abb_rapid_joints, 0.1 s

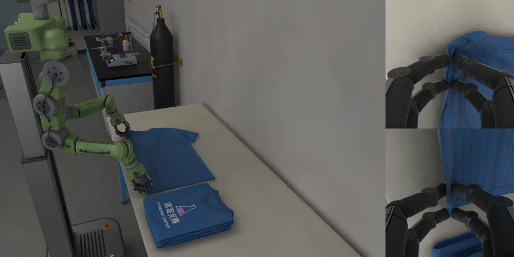R joints 28 -32 18 103 164 85 126, 351 -300 29, 34 -1 -94, 94 0 34, 0, tips 18 -8 144, 18 8 144, -18 8 144, -18 -8 144. L joints 29 -31 18 102 164 86 -55, 353 302 28, 33 1 -94, 94 -1 33, 1, tips 18 10 145, 18 -7 144, -18 -7 144, -18 9 144. Torso joints 833. Base. Camera 147 -1530 982, 31 83 -46, 94 -35 0
T_ROB_R: MoveAbsJ [28.2,-31.6,17.6,103.5,164.4,85.4,125.6], vmax, fine, tool0;
T_ROB_R: g_MoveTo 0.1;
T_ROB_R: Set_thumb [18.2,-7.9,143.8];
T_ROB_R: Set_index [18.4,8.2,143.6];
T_ROB_R: Set_middle [-18.4,8.4,143.6];
T_ROB_R: Set_ring [-18.4,-7.7,143.6];
T_ROB_L: MoveAbsJ [28.6,-31.1,18.2,102.5,164.3,86.1,-55.4], vmax, fine, tool0;
T_ROB_L: g_MoveTo 0.5;
T_ROB_L: Set_thumb [18.5,9.7,144.6];
T_ROB_L: Set_index [18.4,-6.8,143.5];
T_ROB_L: Set_middle [-18.4,-7.5,144.1];
T_ROB_L: Set_ring [-18.4,8.9,144.4];
Set_torso [833.1];
Set_base [0.0,0.0,0.0];

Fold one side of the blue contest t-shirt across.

T_ROB_R: MoveAbsJ [27.5,-32.7,22.7,99.3,162.2,88.1,125.7], vmax, fine, tool0;
T_ROB_R: g_MoveTo 0.0;
T_ROB_R: Set_thumb [18.3,16.1,129.0];
T_ROB_R: Set_index [18.4,-26.2,120.4];
T_ROB_R: Set_middle [-18.4,-25.4,120.5];
T_ROB_R: Set_ring [-18.4,26.3,120.5];
T_ROB_L: MoveAbsJ [28.0,-27.5,13.9,104.3,161.7,90.1,-55.9], vmax, fine, tool0;
T_ROB_L: g_MoveTo 0.0;
T_ROB_L: Set_thumb [18.4,-15.7,129.6];
T_ROB_L: Set_index [18.4,27.0,119.6];
T_ROB_L: Set_middle [-18.4,27.7,119.3];
T_ROB_L: Set_ring [-18.4,-27.1,119.3];
Set_torso [829.9];
Set_base [-0.3,0.0,0.0];
